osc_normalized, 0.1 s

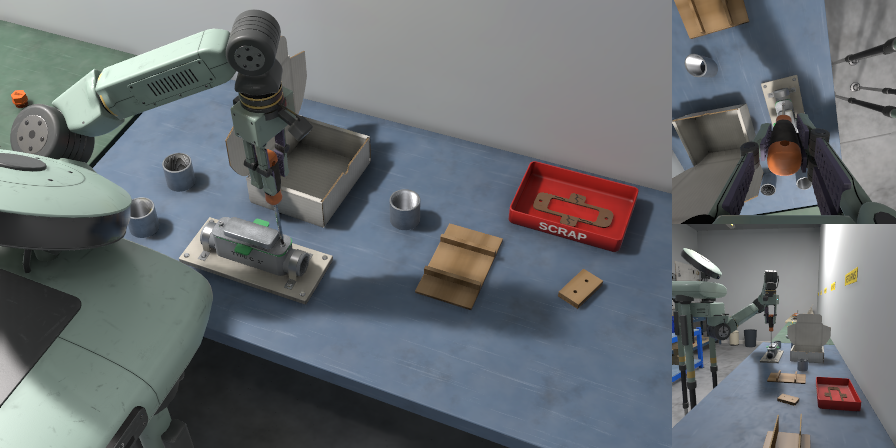R 569 -48 238, 0 -1 -100, -97 23 -1, 31. Base. Camera -342 -640 1249, 61 32 -72, 43 -90 -5

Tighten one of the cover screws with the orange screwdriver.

[0.001, 0.002, 0.000, -0.001, 0.004, -0.354, 1.00, 0.000, 0.000, 0.000]
